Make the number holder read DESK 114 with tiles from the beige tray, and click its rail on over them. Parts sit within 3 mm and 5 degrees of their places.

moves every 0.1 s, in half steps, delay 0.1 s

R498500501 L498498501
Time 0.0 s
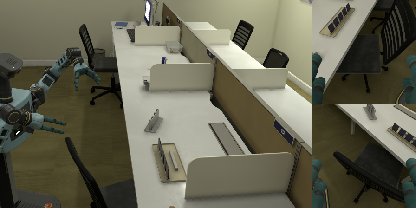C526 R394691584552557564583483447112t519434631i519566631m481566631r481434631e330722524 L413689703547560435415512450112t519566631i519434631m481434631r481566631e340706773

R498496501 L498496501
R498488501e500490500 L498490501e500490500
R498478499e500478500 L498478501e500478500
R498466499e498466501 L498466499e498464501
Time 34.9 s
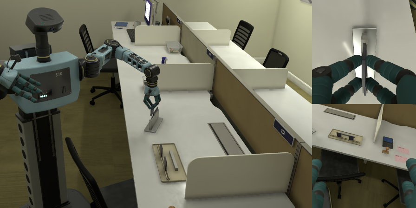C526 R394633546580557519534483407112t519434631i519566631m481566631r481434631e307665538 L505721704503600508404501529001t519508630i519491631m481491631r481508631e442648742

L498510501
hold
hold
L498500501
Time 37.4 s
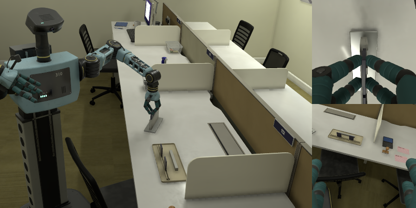C526 R395633546580557519534483407112t519434631i519566631m481566631r481434631e307665538 L505730705500600503404500528001t519509630i519491631m481491631r481508631e444649741

L497540503
L499530502e508508498
L496520501e504510499
L496510501
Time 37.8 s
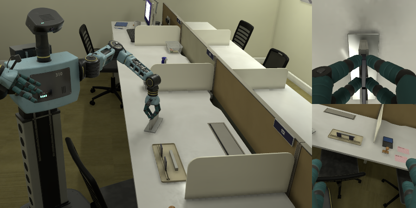C526 R395633546580557519534484407112t519434631i519566631m481566631r481434631e307665538 L505737706500600501404499528001t519509631i519491631m481491631r481508631e445650741

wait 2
L498498501t500495498i500509496m500510496r500490496
L498494501t500498500i500503499m500503499r500497499
L498478501t500501500i500499500m500499500r500501500
L498460499499500498500t500503500i500497500m500497500r500503500
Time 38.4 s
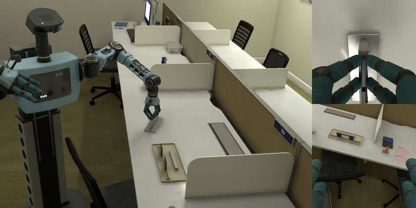C526 R395633546580557519534484407112t519434631i519566631m481566631r481434631e307665538 L505738706500600501404500528002t519509631i519491631m481491631r481509631e445651741

L501454483503496487500t500505500i500495500m500495500r500505500
L506460463506492476500t500510500i500490500m500490500r500511500
L514468438505488465500t500508500i500492500m500492500r500509500
L519474418502486462500i500495500m500495500r500506500e513506496
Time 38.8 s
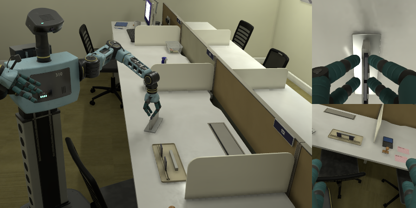C526 R394633546580557519534483407112t519434631i519566631m481566631r481434631e307665538 L506731703506600503404505526013t519514631i519486631m481486631r481514631e443649742

L524480400495484466500e534518488
L528486386489484470500
L531498375485486477500
L535506366481486485500
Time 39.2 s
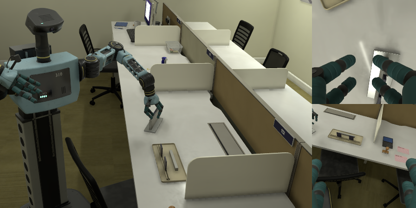C526 R394633546580557519534483407112t519434631i519566631m481566631r481434631e307665538 L510728689524597504405523519022t519519631i519481631m481481631r481520631e448651740

L536510361479486493500
L537508359479486498500
L537514359482486501500
L538522361484486502500
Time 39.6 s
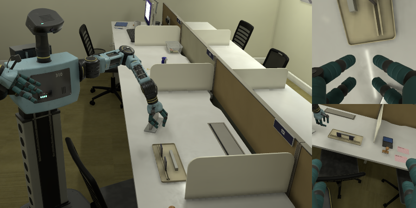C526 R395633546580557519534483407112t519434631i519566631m481566631r481434631e307665538 L518729663532595496406533506023t519520631i519481631m481481631r481520631e466654730

L535532366489486505500
L535536372494484508500e580512378
L530534386502484508500e568508371
L528530399508484506500
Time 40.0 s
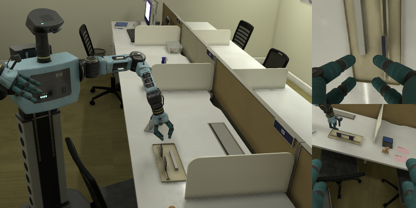C526 R395633546580557519534483407112t519434631i519566631m481566631r481434631e307665538 L524733641531595492405530496023t519520631i519481631m481481631r481520631e482657711

L521522417514484504500
L515514436513486503500
L508506462511490501500
L504502484
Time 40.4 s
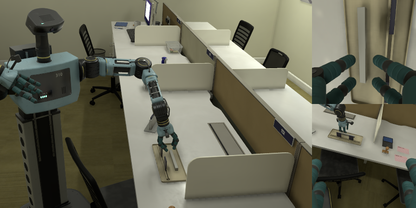C526 R395633546580557519534484407112t519434631i519566631m481566631r481434631e307665538 L528738624527596500404526488023t519520631i519481631m481481631r481520631e490659690

hold
hold
hold
hold
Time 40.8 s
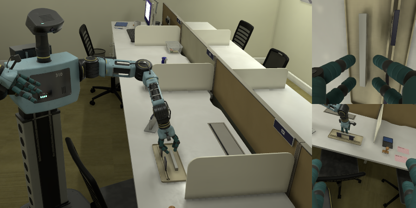C526 R394633546580557519534483407112t519434631i519566631m481566631r481434631e307665538 L529739620526596505405527486023t519520631i519481631m481481631r481520631e490659686

hold
L507514502499500502500
L516530504
L521542507497500505500
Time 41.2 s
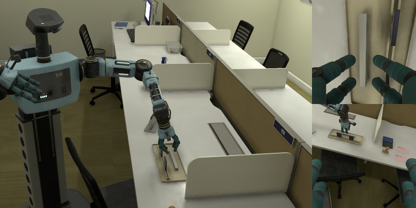C526 R394633546580557519534484407112t519434631i519566631m481566631r481434631e307665538 L529739620526596504405527486023t519520631i519481631m481481631r481520631e490659686

L518544505498500507500
L516544506
L511542503497500505500
L505540503
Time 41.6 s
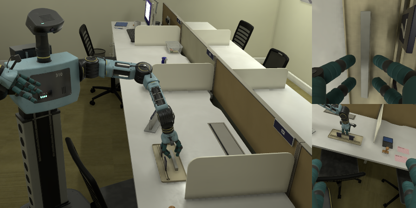C526 R395633546580557519534484407112t519434631i519566631m481566631r481434631e307665538 L533747621522597503404522485023t519520631i519481631m481481631r481520631e490662683

L502534501
L501522502500500500500
hold
L499502502
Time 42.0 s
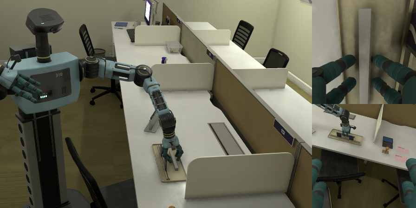C526 R394633546580557519534483407112t519434631i519566631m481566631r481434631e307665538 L534754621521598503403521485023t519520631i519481631m481481631r481520631e490665680

hold
hold
L498502501t500495500i500505500m500505500r500494500
L498504501
Lt500495500i500505500m500505500r500494500
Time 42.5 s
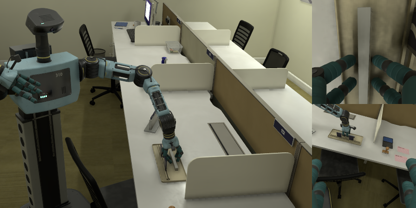C526 R394633546580557519534484407112t519434631i519566631m481566631r481434631e307665538 L534755622521598503403521485018t519517631i519483631m481483631r481517631e490665680

L499502502t500495500i500505500m500505500r500494500
Lt500495500i500501500m500501500r500499500
L499498502t500495498i500509497m500510497r500491497
L499484502t500484492i500526486m500527486r500475486
L499462502t500475484i500540472m500540472r500462473
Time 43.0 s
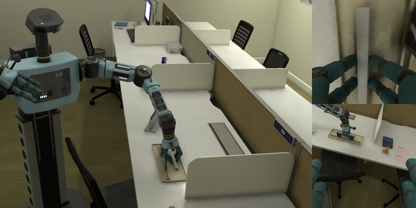C526 R394633546580557519534484407112t519434631i519566631m481566631r481434631e307665538 L534755622521598503403521485011t519513631i519485631m481486632r481513631e490666680

L499426502t500472482i500541469m500541468r500459468e503468520
L497400503499502498500t500473483i500540470e503458526
L493398519495506495500t500474484m500540469r500460469
L486414539489510491500
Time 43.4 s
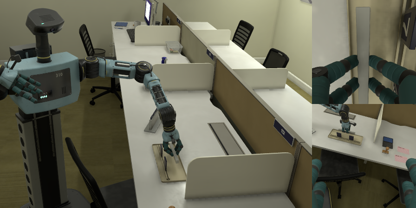C526 R395633546580557519534484407112t519434631i519566631m481566631r481434631e307665538 L534745622521598503403521485008t519511630i519487630m481488631r481512631e491661684

L479434566486512487500
L474446584486512485500
L468456602492514486500
L464464616499514488500
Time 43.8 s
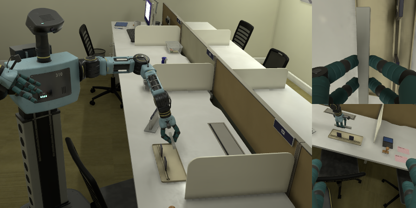C526 R395633546580557519534484407112t519434631i519566631m481566631r481434631e307665538 L531731631528596494404528490008t519511630i519487630m481488631r481512631e486656702

L459476630506514492500
L457484637511512495500
L456492641516512498500e406496595
L457496643518512499500e403498583
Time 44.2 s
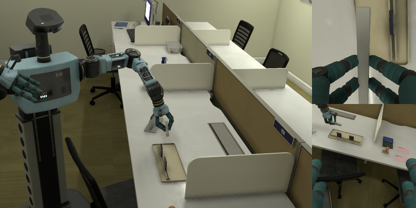C526 R395633546580557519534484407112t519434631i519566631m481566631r481434631e307665538 L524726655534594493406534499008t519511630i519487630m481488631r481512631e473655723

L455500645521512500500
L455502645521512502500
L455502645520512505500
L457504643518512505500e397474541
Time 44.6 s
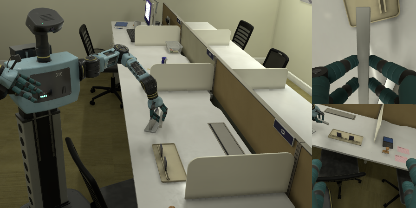C526 R395633546580557519534484407112t519434631i519566631m481566631r481434631e307665538 L517726680534594501407534510008t519511630i519487630m481488631r481512631e455654737

L460506638512512507500e397476533
L459508630507512509500e403482523
L464510618500514506500
L469514604491514505500e425474506
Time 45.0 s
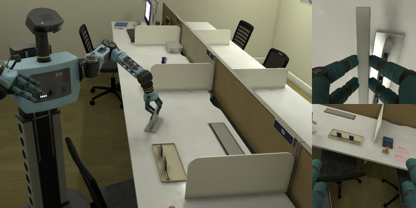C526 R394633546580557519534484407112t519434631i519566631m481566631r481434631e307665538 L509727704531595504406529520008t519511630i519487630m481488631r481512631e436650743

L474518586487516504500e443468504
L480518568484514502500e465470500
L489512543487508499500e481480499
L493506521
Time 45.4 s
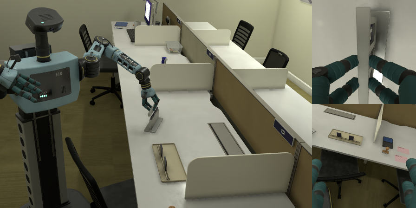C526 R394633546580557519534483407112t519434631i519566631m481566631r481434631e307665538 L505731718528596493408529526008t519511630i519487630m481488631r481512631e425645744

hold
hold
hold
L503504497504502499500e514494498
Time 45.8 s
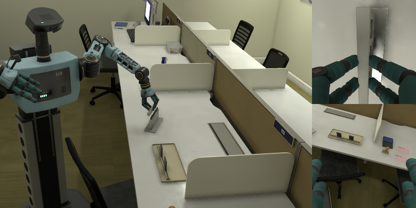C526 R394633546580557519534483407112t519434631i519566631m481566631r481434631e307665538 L505731719529595492408530526008t519511630i519487630m481488631r481512631e424644744

L509510493e524488497
L510514493504502499500e528488496
L511514495e529486494
L510510497
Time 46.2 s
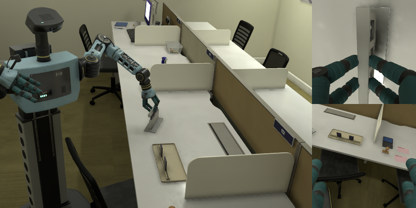C526 R394633546580557519534483407112t519434631i519566631m481566631r481434631e307665538 L506733719529595493409530527008t519511630i519487630m481488631r481512631e427642744

L506506498
L504502499
L504502499
L504504499503500510500
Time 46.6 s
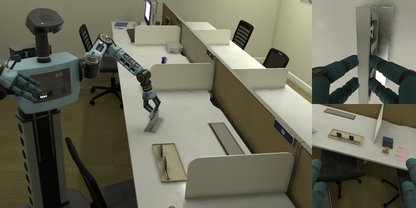C526 R394633546580557519534483407112t519434631i519566631m481566631r481434631e307665538 L508734718529595493409530527008t519511630i519487630m481488631r481512631e430642743

L506504498505500519500
L506506498509500526500
L506508498510500528500
L504512499509500526500
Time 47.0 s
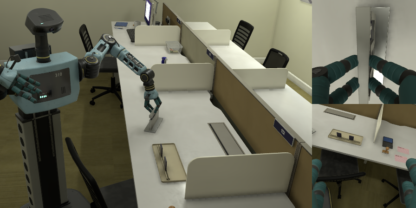C526 R394633546580557519534483407112t519434631i519566631m481566631r481434631e307665538 L508734718519598496406519528008t519511630i519488630m481488631r481512631e435641743

L504516499508500523500
L502520499
L500524500504500507500
hold
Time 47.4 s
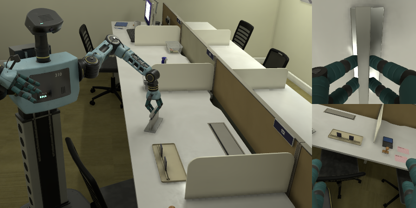C526 R394633546580557519534483407112t519434631i519566631m481566631r481434631e307665538 L509735718508600499404508528007t519511629i519488630m481488630r481512631e442642741

hold
L500520500
hold
hold
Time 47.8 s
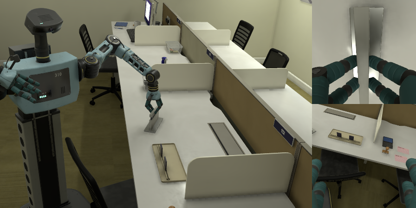C526 R394633546580557519534483407112t519434631i519566631m481566631r481434631e307665538 L508735718507600498404507528007t519511628i519487630m481488630r481512631e443642741

L500510500
L500504500
L500500500
L500496500
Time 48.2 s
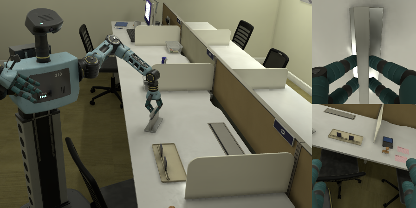C526 R394633546580557519534483407112t519434631i519566631m481566631r481434631e307665538 L508735718507600499404507528007t519511628i519487630m481488630r481512631e442642741

L502496499
hold
hold
hold
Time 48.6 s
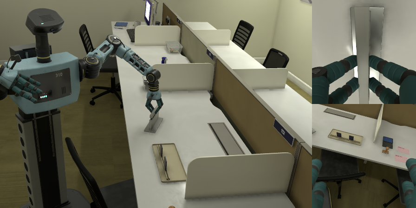C526 R395633546580557519534483407112t519434631i519566631m481566631r481434631e307665538 L509734718506600500404506529008t519511629i519487630m481488630r481512631e443642741

hold
L499498502499500498500
L497500503
L497502503
L498504501502500499500
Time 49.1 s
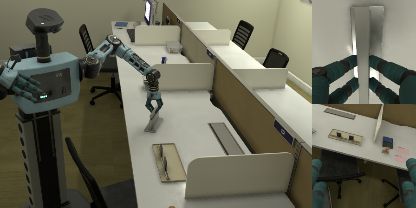C526 R395633546580557519534483407112t519434631i519566631m481566631r481434631e307665538 L509734718507600500404507529008t519511629i519487630m481488630r481512631e442642741

L498504501
L498504501502500499500
hold
hold
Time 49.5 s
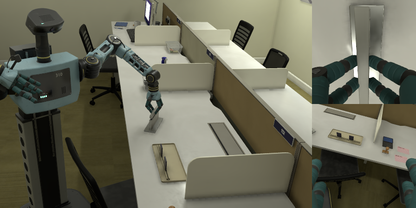C526 R395633546580557519534483407112t519434631i519566631m481566631r481434631e307665538 L509735718507600501404507529008t519511629i519487630m481488630r481512631e443642741

L498498501
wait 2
L498502499503500497500
L498506499505502496500
L498508499
L498510499
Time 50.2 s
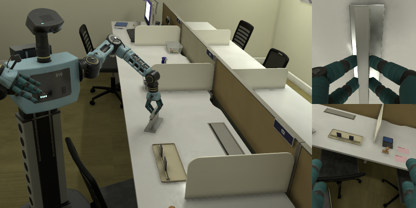C526 R395633546580557519534483407112t519434631i519566631m481566631r481434631e307665538 L509736718508600503405507529008t519511629i519487630m481488630r481512631e443641740

L498514499502500499500
L498516501
L498518501
L498524501
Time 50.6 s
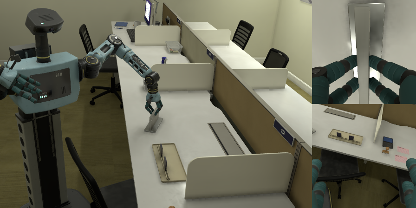C526 R394633546580557519534483407112t519434631i519566631m481566631r481434631e307665538 L509737718509599504405508530008t519511629i519487630m481488630r481512631e444641740

L498524501
L500524500
L500524500
L500522500
L500514500
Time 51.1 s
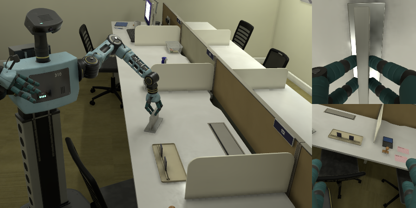C526 R393633546580557519534483407112t519434631i519566631m481566631r481434631e307665538 L509738718510599504405508530008t519511628i519487630m481488630r481512630e445642740

L500504500e497506503
L500498500
L500492500
hold
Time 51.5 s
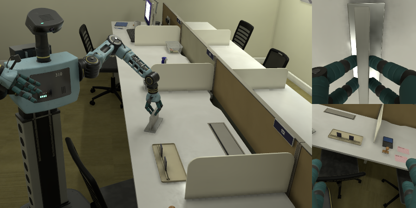C526 R394633546580557519534483407112t519434631i519566631m481566631r481434631e307665538 L509737718509600504405507529008t519511629i519487630m481488630r481512630e444642740

hold
L498492499
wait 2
L498496499t500480490i500532480m500532480r500468479
L498500501t500493497i500512495m500512495r500488495
L498498501t500501500i500499500m500499500r500501500
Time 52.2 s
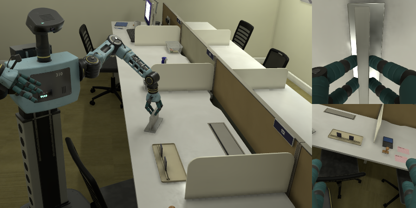C526 R395633546580557519534483407112t519434631i519566631m481566631r481434631e307665538 L509737718509600504405507530008t519511629i519487630m481488630r481512631e444642740

L498492501t500503500i500497500m500497500r500503500
L498470501t500505500i500495500m500495500r500504500
L497448497t500517501i500484500m500483500r500517500
L489444484501500496500t500519501i500486500r500520499
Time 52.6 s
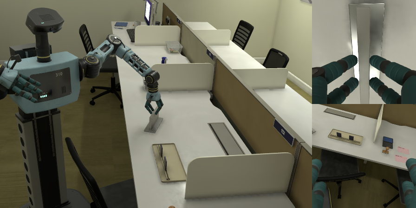C526 R395633546580557519534484407112t519434631i519566631m481566631r481434631e307665538 L509734718509600504405507530017t519516629i519482630m481483631r481516631e443641741

L481450468502500491500t500512501i500489500m500489500r500513499
L470450446503500487500i500496500r500505500
L464444429501500483500r500499500e460484505
L458438418501500481500
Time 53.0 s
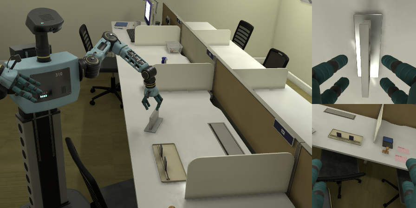C526 R395633546580557519534483407112t519434631i519566631m481566631r481434631e307665538 L506725711515599505405513530045t519531630i519470631m481470631r481532631e438637741

L458436418501500481500
L464444429502500485500
L470458444501500487500
L482476466
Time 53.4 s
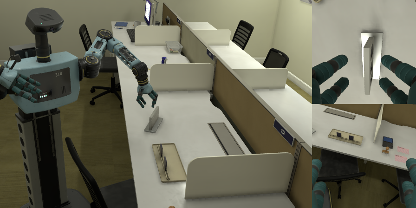C526 R394633546580557519534483407112t519434631i519566631m481566631r481434631e307665538 L499714698526596507407522530045t519531631i519470631m481470631r481531631e432635742

L492490486499500496500
hold
hold
hold
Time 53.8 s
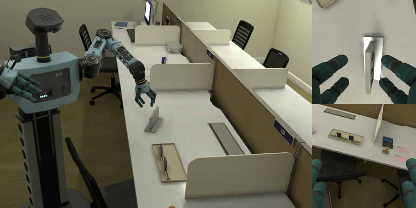C526 R394633546580557519534483407112t519434631i519566631m481566631r481434631e307665538 L498712695528596507408525530045t519531631i519470631m481470631r481531631e431634741

hold
hold
hold
hold
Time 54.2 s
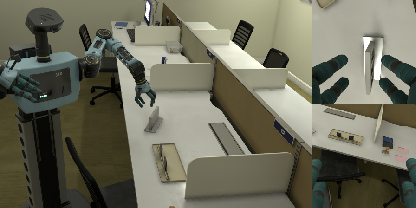C526 R394633546580557519534484407112t519434631i519566631m481566631r481434631e307665538 L498712695528596507408525530045t519531631i519470631m481470631r481531631e431634741

hold
hold
hold
hold
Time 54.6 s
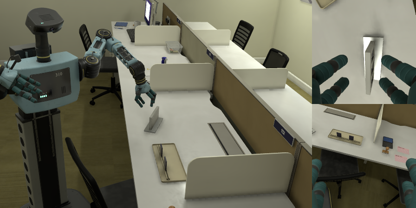C526 R394633546580557519534484407112t519434631i519566631m481566631r481434631e307665538 L498712695528596507408525530045t519531631i519470631m481470631r481531631e431634741

done
